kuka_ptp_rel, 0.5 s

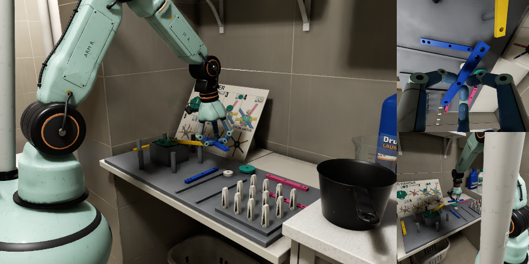R joints 5 16 112 -3 35 13, 461 -47 132, 15 -5 -99, 95 -27 15, 16, tips 0 -19 133, 12 9 131, -12 9 131. Torso joints 257. Base. Camera -288 -783 479, 65 71 -28, 73 -68 -2

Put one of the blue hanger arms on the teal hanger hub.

PTP_REL {A1 -19.14, A2 -3.47, A3 6.99, A4 -12.66, A5 -0.29, A6 42.42}
GRIP(1.4)
